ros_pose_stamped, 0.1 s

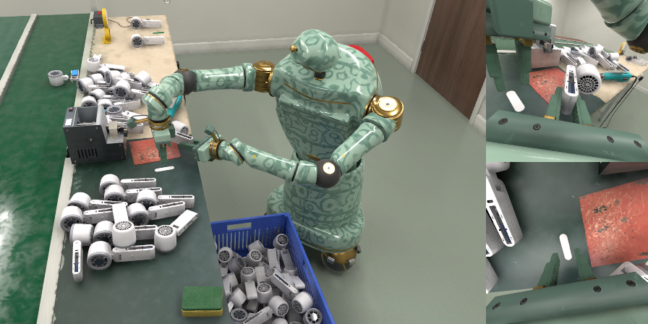R 692 -319 801, 0 0 -100, -63 -78 0, 29. L 591 -305 803, 4 -98 -20, -100 -4 -1, 19. Camera 1566 538 1685, -68 -42 -60, -55 84 3
right_pose: {position: {x: 0.6916, y: -0.3190, z: 0.8012}, orientation: {x: 0.942, y: -0.335, z: -0.002, w: 0.001}}
right_gripper: {position: 0.0292}
left_pose: {position: {x: 0.5908, y: -0.3046, z: 0.8027}, orientation: {x: 0.557, y: -0.537, z: 0.459, w: 0.436}}
left_gripper: {position: 0.0190}

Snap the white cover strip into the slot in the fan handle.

right_pose: {position: {x: 0.6920, y: -0.3178, z: 0.7812}, orientation: {x: 0.942, y: -0.335, z: -0.003, w: 0.001}}
right_gripper: {position: 0.0290}
left_pose: {position: {x: 0.5908, y: -0.3047, z: 0.8028}, orientation: {x: 0.557, y: -0.536, z: 0.459, w: 0.437}}
left_gripper: {position: 0.0002}
